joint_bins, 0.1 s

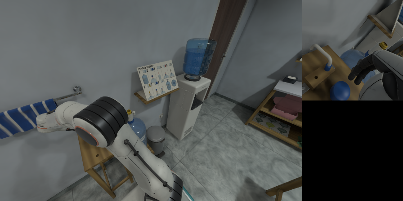R joints -30 26 94 -64 90 93, 603 163 80, 0 -1 -100, 26 -96 0, 68, tips 21 22 177, 34 111 178, 9 111 178, -14 57 94, -30 55 84. Torso joints 396. Base. Camera 11 105 698, 64 -48 -60, -60 -80 0

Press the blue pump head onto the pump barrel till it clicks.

130 130 128 128 125 129 127 128 128 128 128 128 128 128 128 128 128 128 128 128 128 128 128 128 128 128
